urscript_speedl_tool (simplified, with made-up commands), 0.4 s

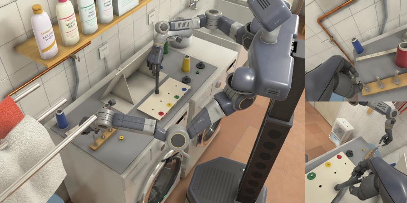R 28 1045 1304, 1 100 0, -33 0 -94, 23, tips 15 28 125, 24 65 125, 6 66 126, -10 41 66, -21 39 60. L -278 1096 931, 4 98 21, 91 5 -42, 8, tips 15 -30 124, 15 -63 126, 6 -44 74, -10 -41 66, -21 -39 60. Base. Camera 1229, 0 70 72, 100 0 0

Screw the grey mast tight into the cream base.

right: speedl(in_tool([-0.005, 0.002, 0.001, 0.01, -0.01, -2.10]), a=5)
right: rq_move(194)
right: set_thumb([0.000, 0.000, 0.000])
right: set_index([0.000, 0.000, 0.000])
right: set_middle([0.000, 0.000, 0.000])
right: set_ring([0.000, 0.000, 0.000])
right: set_little([0.000, 0.000, 0.000])
left: speedl(in_tool([0.000, -0.001, 0.001, 0.00, 0.00, 0.00]), a=5)
left: rq_move(234)
left: set_thumb([0.000, 0.000, 0.000])
left: set_index([0.000, 0.000, 0.000])
left: set_middle([0.000, 0.000, 0.000])
left: set_ring([0.000, 0.000, 0.000])
left: set_little([0.000, 0.000, 0.000])
set_base([0.000, 0.000, 0.000])
